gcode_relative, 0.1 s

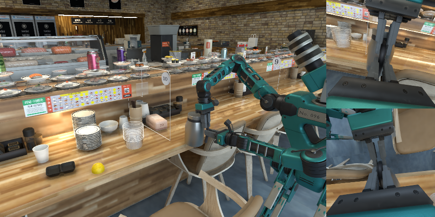R 307 -429 858, -1 14 -99, 100 6 0, 16. L 306 -410 822, 6 -99 -9, -100 -6 0, 16. Camera 1142 335 1325, -56 -77 -32, -81 59 -1

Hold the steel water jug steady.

T1 G91 G1 X0.0 Y0.0 Z0.0 A0.0 B0.0 C0.0 S0.0
T2 G91 G1 X0.0 Y0.0 Z0.0 A0.0 B0.0 C0.0 S0.0
